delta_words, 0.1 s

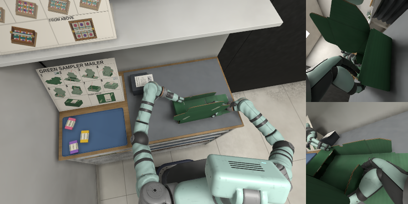R 342 1024 358, -78 38 -49, -33 42 85, 52, tips 16 -8 103, 13 78 106, 5 37 63. L 154 986 420, 50 84 20, -82 38 42, 24, tips 11 -24 103, 17 -60 105, 4 -61 105. Base. Camera 1060, 0 93 38, 100 0 0

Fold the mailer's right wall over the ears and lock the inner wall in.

R right 1 down 9 near 2 tipnear 2 tipright 2 open 2t502502501i489505497m500500500 L left 2 down 14 near 1 tipaway 6 ccw 3 tipleft 2 open 1t502502500i500501500m500501500
